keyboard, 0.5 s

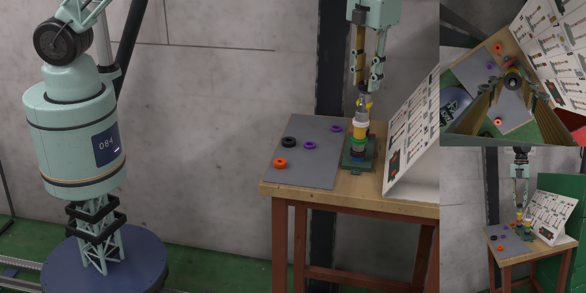R 381 587 1382, -1 100 0, 53 0 -85, 43. Base. Camera 1653, -3 49 87, 100 5 0

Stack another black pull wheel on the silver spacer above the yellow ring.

> f12 x6
